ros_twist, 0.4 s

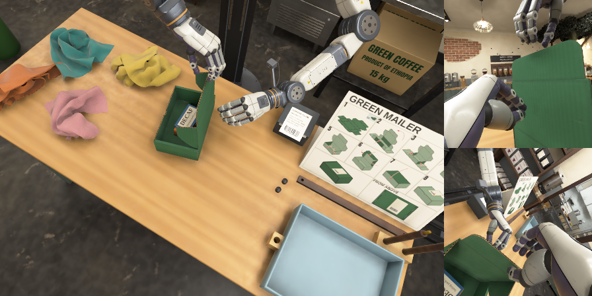R 586 -77 306, 27 5 -96, 13 99 9, 27, tips 15 25 125, 21 68 125, 4 68 125, -13 69 121, -27 70 109. L 606 -15 161, 16 -85 -50, -65 29 -71, 0, tips 14 -43 124, 22 -52 126, 4 -51 125, -12 -51 122, -27 -53 109. Base. Camera 1080 -25 884, -43 2 -90, -10 99 7

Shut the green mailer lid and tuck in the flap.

right_twist: {linear: {x: 0.014, y: 0.006, z: -0.049}, angular: {x: -0.02, y: 0.01, z: -0.02}}
right_gripper: {position: 0.020}
right_thumb: {thumb_x: 0.000, thumb_y: 0.009, thumb_z: 0.000}
right_index: {index_x: 0.000, index_y: -0.005, index_z: 0.000}
right_middle: {middle_x: 0.000, middle_y: -0.009, middle_z: 0.000}
right_ring: {ring_x: 0.000, ring_y: -0.007, ring_z: 0.000}
right_little: {little_x: 0.001, little_y: -0.009, little_z: 0.000}
left_twist: {linear: {x: -0.003, y: -0.018, z: 0.001}, angular: {x: 0.00, y: 0.00, z: 0.00}}
left_gripper: {position: 0.000}
left_thumb: {thumb_x: 0.000, thumb_y: 0.000, thumb_z: 0.000}
left_index: {index_x: 0.000, index_y: 0.000, index_z: 0.000}
left_middle: {middle_x: 0.000, middle_y: 0.000, middle_z: 0.000}
left_ring: {ring_x: 0.000, ring_y: 0.000, ring_z: 0.000}
left_little: {little_x: 0.000, little_y: 0.000, little_z: 0.000}
cmd_vel: {linear: {x: 0.000, y: 0.000}, angular: {z: 0.000}}
